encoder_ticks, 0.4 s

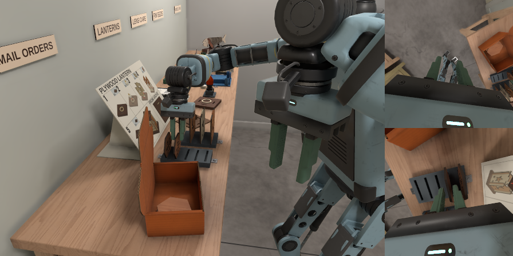R joints 87 42 -78 98 -100 79 -18, 504 -179 87, 7 20 -98, 95 -31 1, 20. L joints 109 68 -66 114 -76 115 -101, 379 362 317, -1 1 -100, 50 -87 -1, 36. Torso joints 486. Base. Camera 563 674 549, -12 -89 -45, -99 14 -1
3035,2527,1161,3162,911,2952,1843,20,3291,2823,1297,3347,1179,3359,903,36,486,0,0,2048

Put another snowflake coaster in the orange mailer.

3030,2527,1159,3160,907,2947,1841,0,3291,2822,1297,3346,1179,3359,903,36,486,0,0,2048
